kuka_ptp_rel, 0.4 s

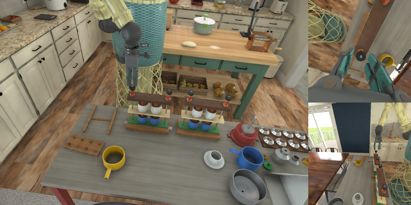R joints 154 16 24 123 -35 -44 143, 594 -121 1162, 0 0 -100, 98 -18 0, 42. Torso joints 734. Camera 1343 -193 1674, -73 19 -66, 19 98 7

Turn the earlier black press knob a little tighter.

PTP_REL {A1 6.40, A2 4.99, A3 4.66, A4 7.23, A5 -2.23, A6 -4.08, A7 -8.51}
GRIP(59.8)
